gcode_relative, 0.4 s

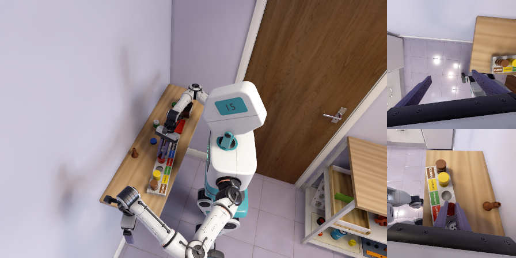R 402 -91 92, 20 43 -88, 91 -41 1, 21. L 440 370 234, 0 0 -100, 0 -100 0, 128. Base. Camera 258 752 1335, -2 -65 -76, -99 -7 9

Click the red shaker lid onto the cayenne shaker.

T1 G91 G1 X-1.3 Y-1.2 Z6.6 A-0.6 B0.9 C0.0 S20.0
